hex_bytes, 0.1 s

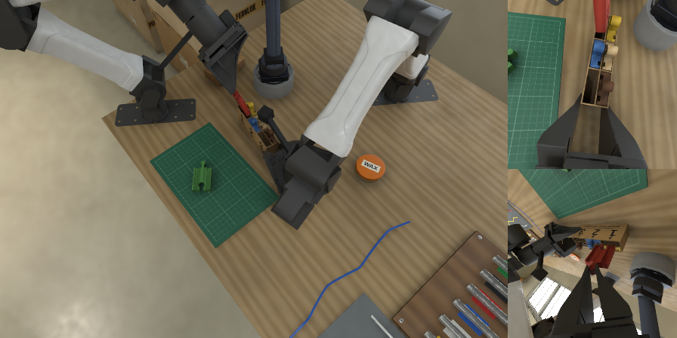R -69 512 465, 59 74 -32, -27 55 79, 11. L 16 618 380, -32 78 54, 87 1 50, 32. Camera 647, -3 88 47, 100 4 0

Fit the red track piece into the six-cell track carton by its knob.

7FA80B80B7F97F3800E92800800800800800800969
